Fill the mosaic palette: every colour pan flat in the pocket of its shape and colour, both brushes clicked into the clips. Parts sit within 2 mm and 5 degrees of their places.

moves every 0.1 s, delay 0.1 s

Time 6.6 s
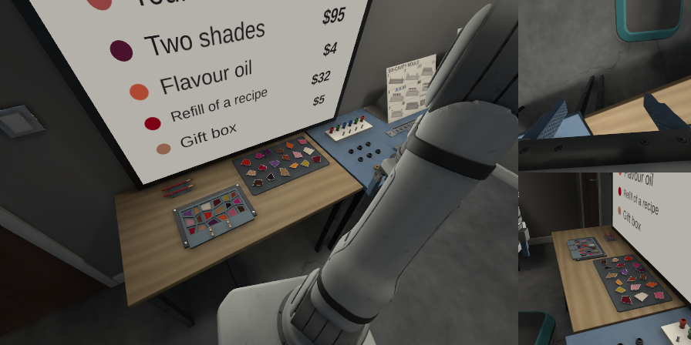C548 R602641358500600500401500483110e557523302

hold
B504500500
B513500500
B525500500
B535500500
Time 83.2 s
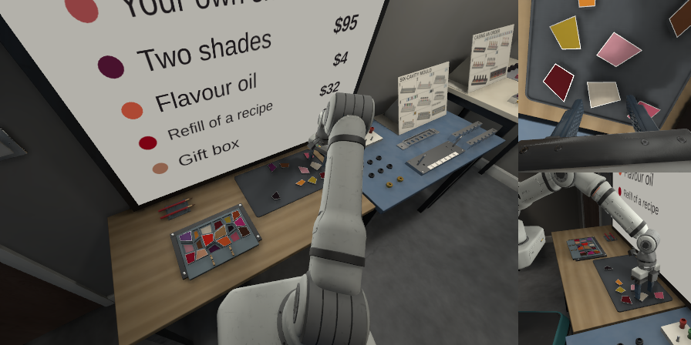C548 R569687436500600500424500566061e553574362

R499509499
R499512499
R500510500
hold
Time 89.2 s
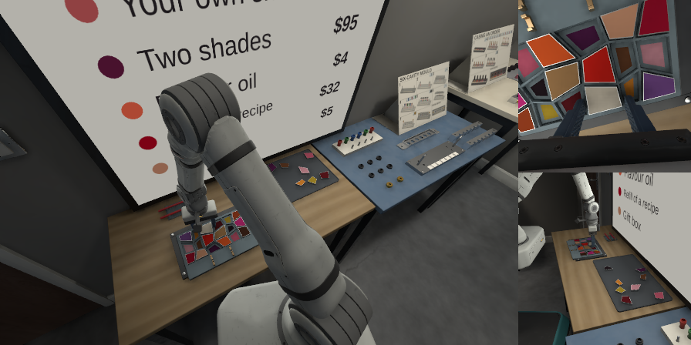C548 R451692354499600500404500472056e480549326

R504481503
R512477509
R524479521
R537485533
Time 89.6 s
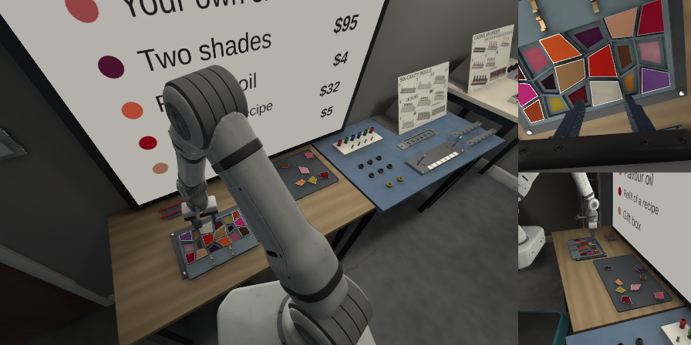C548 R454684356499600500404500472056e486543324

R547493541500499500500
R550497544
R550499544
R550500544
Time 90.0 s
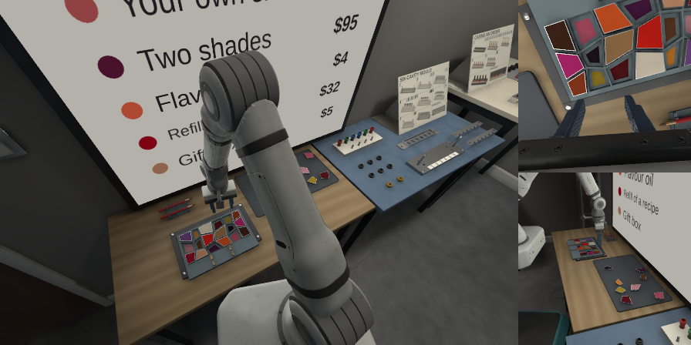C548 R469681370499600500404499471056e496542331

R550501544500500499500
R550500544
R550500544500499499500
R550500544
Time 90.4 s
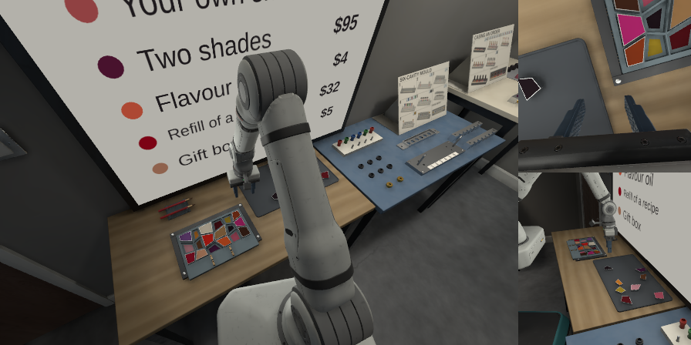C548 R492681390499600500404499471056e511546342

R550500544
R550500544
R550500543
R550500544
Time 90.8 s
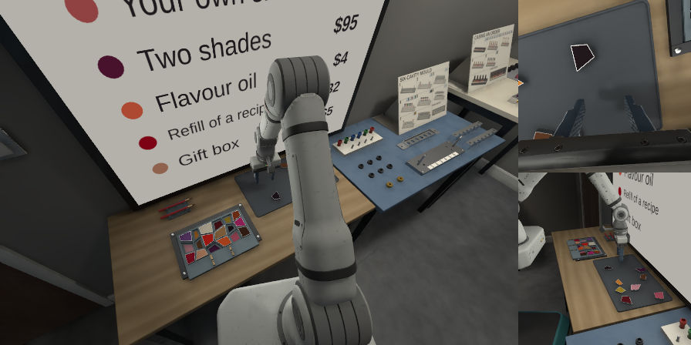C548 R512681408499600499405499470056e523552350

R550500544501499499500
R550500544
R550500543
R550500543
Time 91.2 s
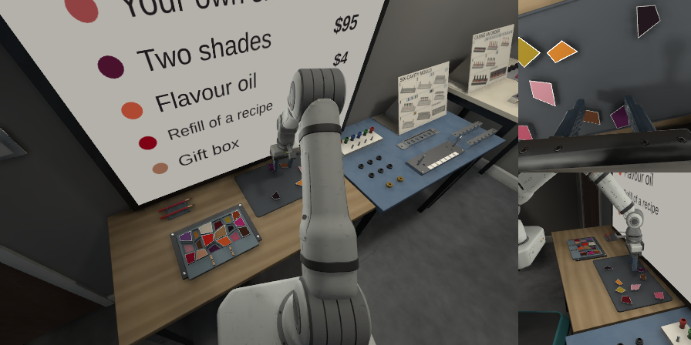C548 R530681423500600500405500469056e531559355

R550500543
R550500544
R547502542
R542505537500499500500
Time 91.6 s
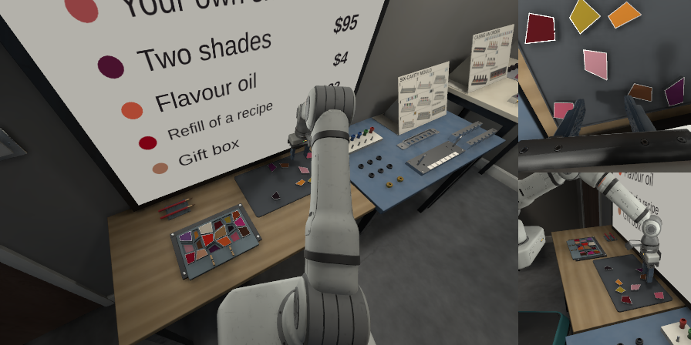C548 R550681441500600500405500469056e542572363

R531510528
R519516517
R508516507501500499500
hold
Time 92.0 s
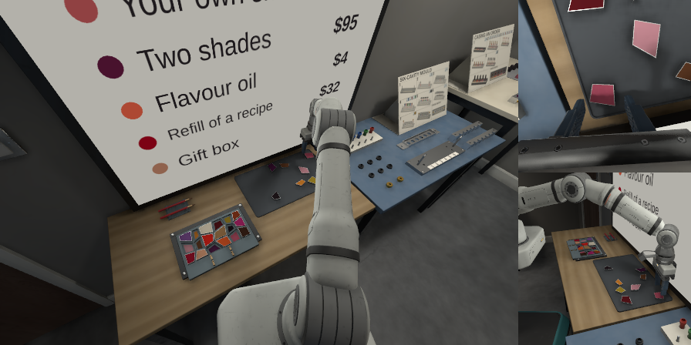C548 R563686452499600499405499468056e550591369

hold
hold
hold
R500505501
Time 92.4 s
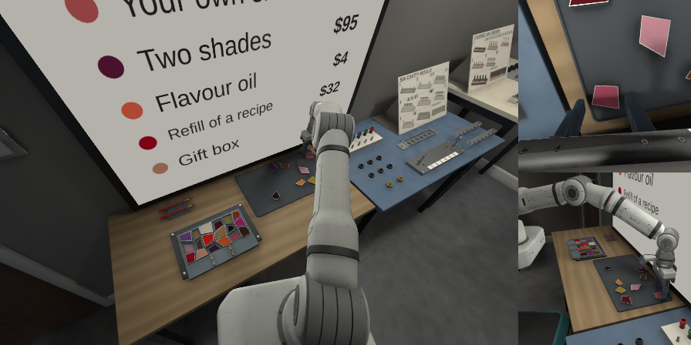C548 R564687453500600500405500468056e550591369

R500510500
R500512500
R500509500
R500505500
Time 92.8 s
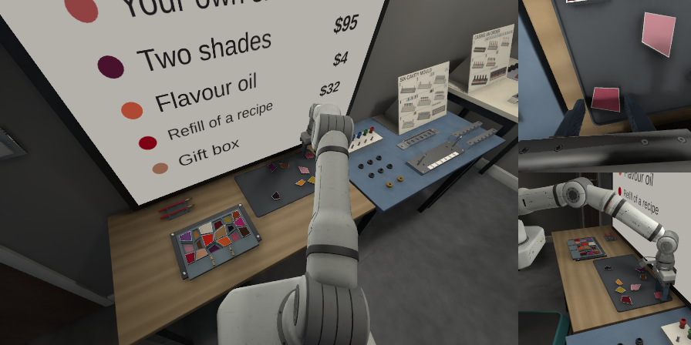C548 R564691453500600500405500468056e550594369

hold
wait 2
R500499500500500500460
R500499500500500500460
R500500500500500500460
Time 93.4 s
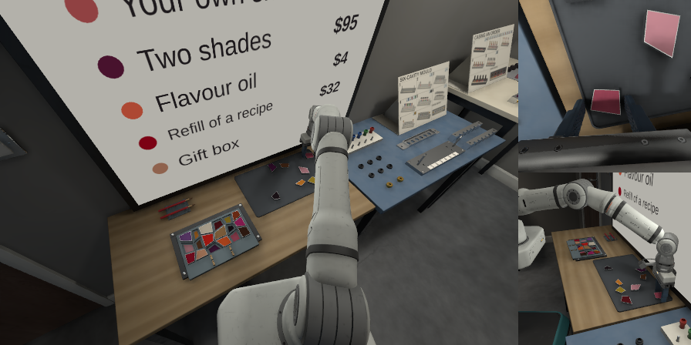C548 R564692453500600500405500468056e550594369

R500500500500500500460
R500500500500500500460
R500500500500500500490
R500495500500500500490
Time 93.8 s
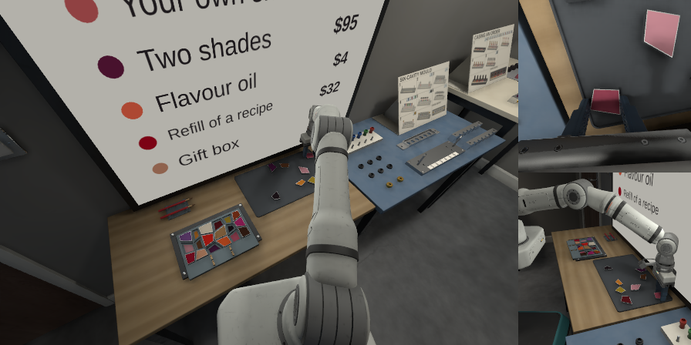C548 R564692453500600500405500468042e550594369

R500487500500500500490
R497479495500502500500
R490477486500505500500
R479481473500508500500
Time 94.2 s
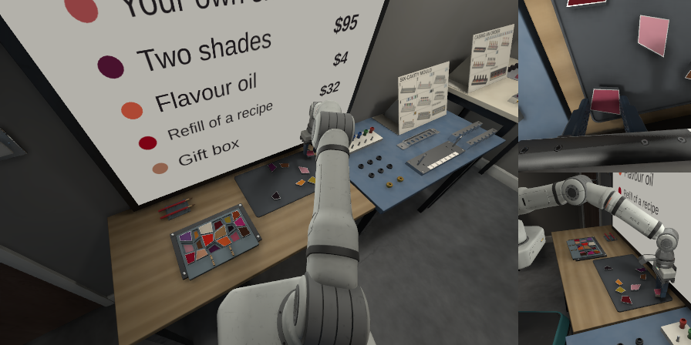C548 R563687452500600500405500470042e549591368

R469487460500511500500
R462493451500514500500
R460497448499515500500
R460499447499514501500
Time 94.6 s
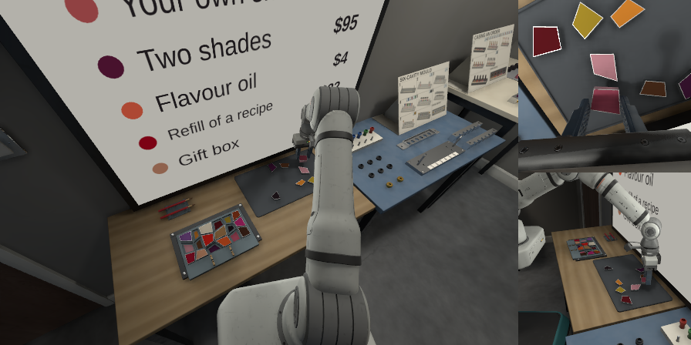C548 R548682433501600501401501488042e541566360

R460500447499514501500
R460500448500514500500
R460500448499515500500
R460500448499515500500
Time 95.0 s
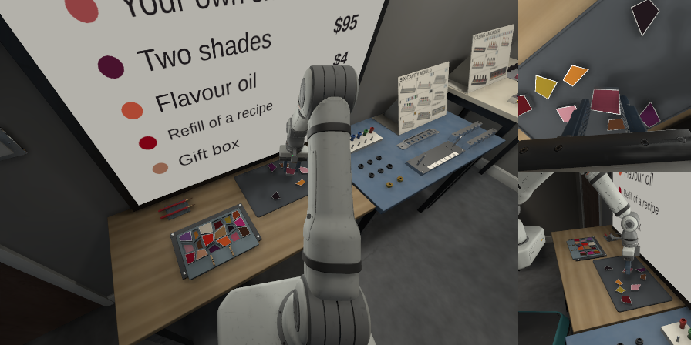C548 R532682412501600500400501508042e533553351

R460499448499515501500
R460499448500514501500
R460500448500514500500
R460500448499514500500
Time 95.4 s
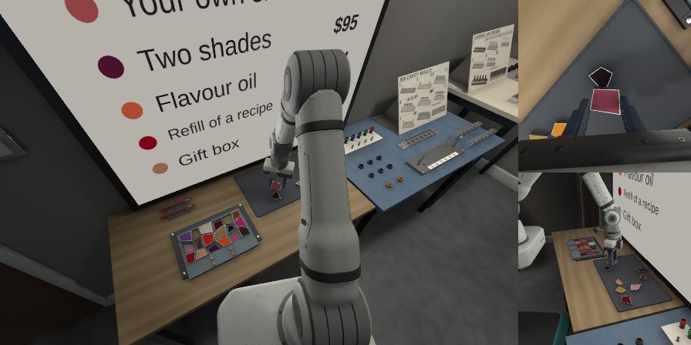C548 R516682391500600500404500529042e523544342

R460500449499514500500
R460500449500515501500
R460500448500515501500
R460499448500515501500
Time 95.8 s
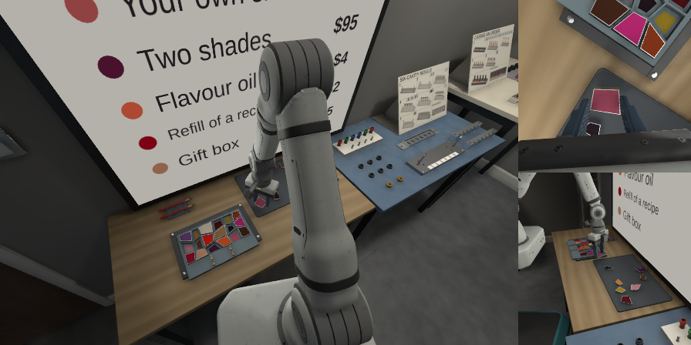C548 R500682371500600500412500547042e512539334

R460500448499514500500
R462502451499514500500
R465504456499514501500
R473508467500513501500
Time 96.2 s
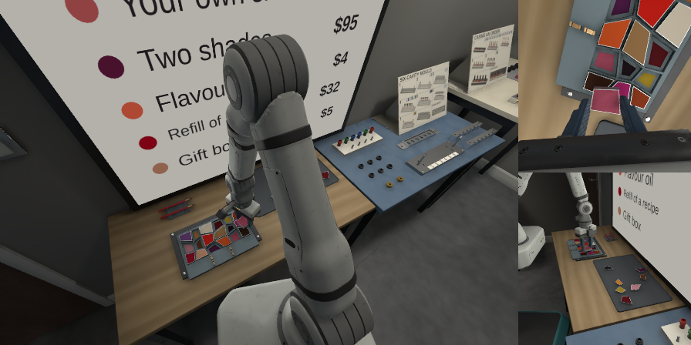C548 R485683351501600500423501564042e501536325

R484514480500511501500
R493515491499507500500
hold
hold
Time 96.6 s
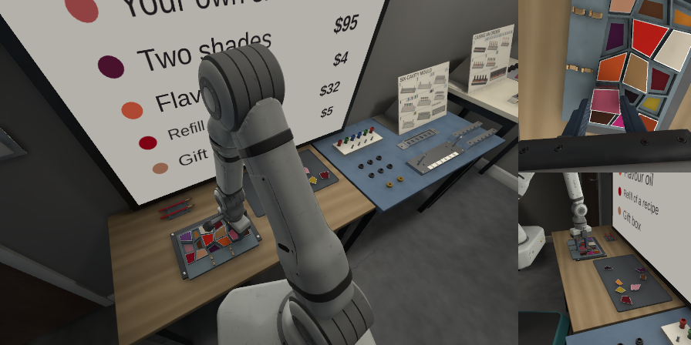C548 R481687345501600499430501572042e495539325

hold
hold
R500504501
R500507501500500501500
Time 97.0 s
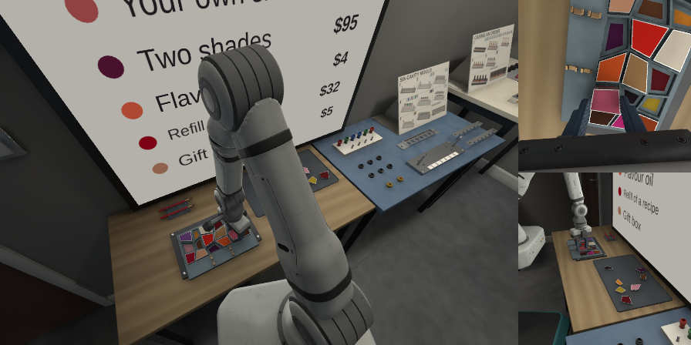C548 R481688346500600499430501572042e495539326

R500508500
R500507500
R500506499
R499505500
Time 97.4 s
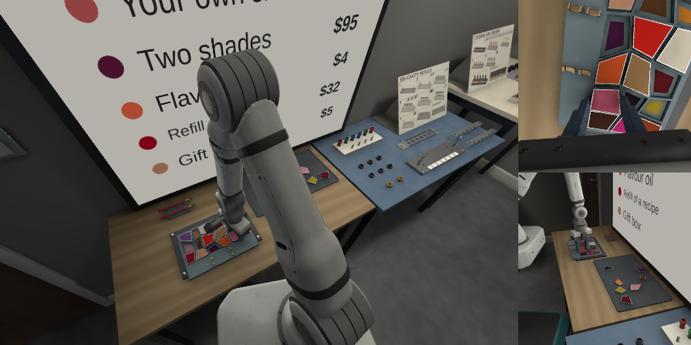C548 R481691346500600499430500572042e494541328

hold
hold
hold
R501500500500500500510
R501500500500500500508
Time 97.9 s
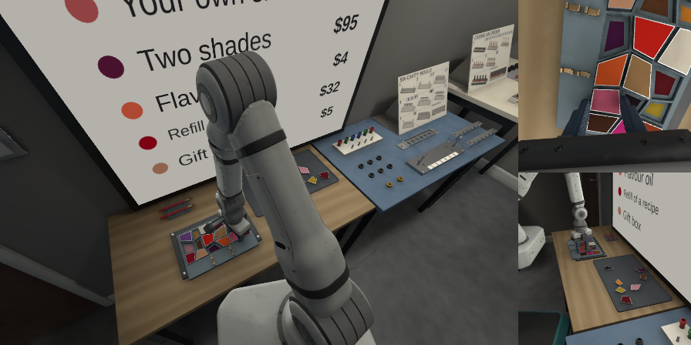C548 R480692346499600499430500572042e493542329

hold
hold
hold
hold
R500496500
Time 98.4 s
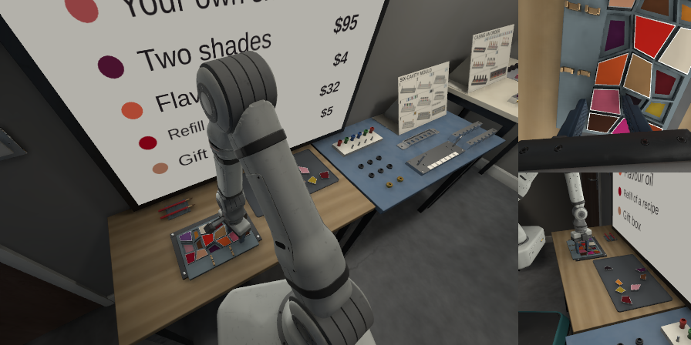C548 R481692346500600499430500572050e493542329

R500488500
R503481503
R510477509500501500500
R521480520
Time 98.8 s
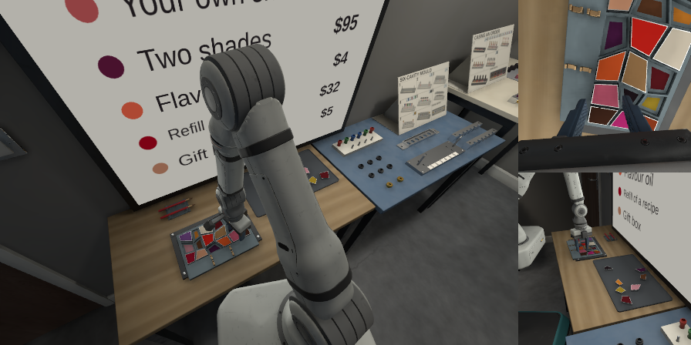C548 R481686346499600499430500572050e496539326

R534486531500502500500
R543493539
R546497542500502499500
R546499543500502499500
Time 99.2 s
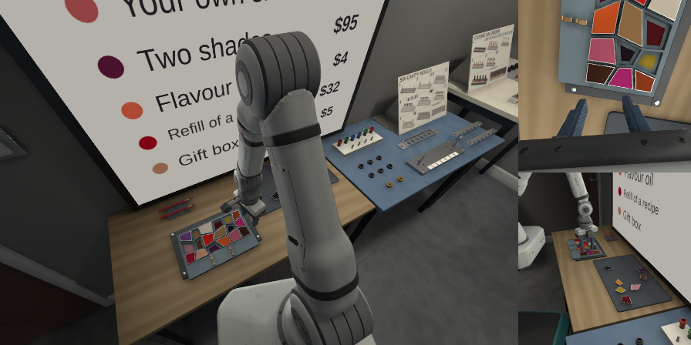C548 R497681361499600499432500574050e511536330

R546500542
R546500543501502499500
R546500542501502499500
R545500543
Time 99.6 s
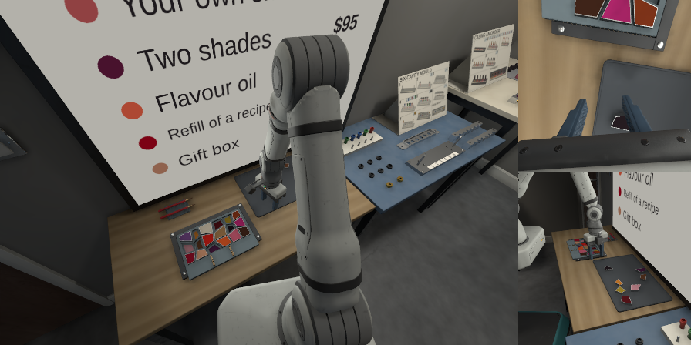C548 R516681378500600499434500575050e523539337

R546501543500502500500
R546501543
R546501542501502499500
R543502540501502499500
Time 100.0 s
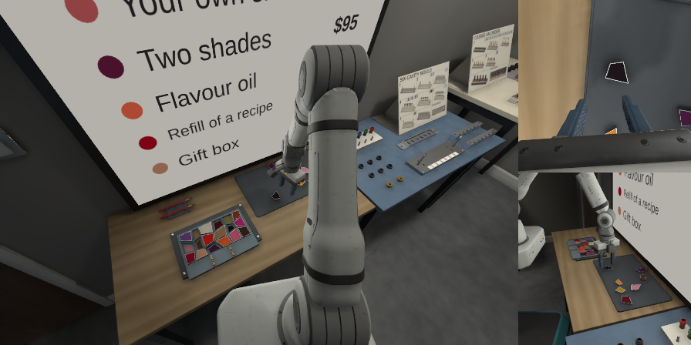C548 R534681395499600499436500577050e534545344

R539505536
R529510527500502500500
R517515515
R506515506
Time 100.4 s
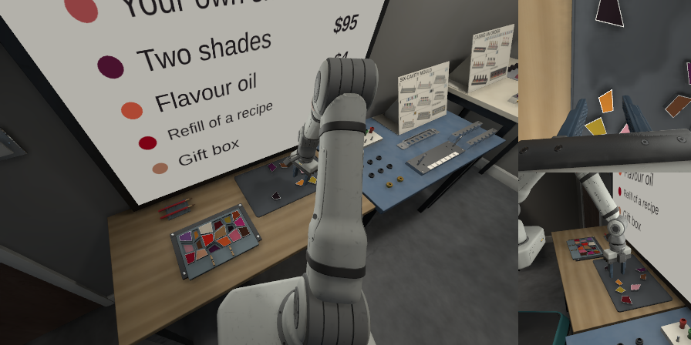C548 R546684406499600499438500578050e540551349

hold
R500502500
hold
hold
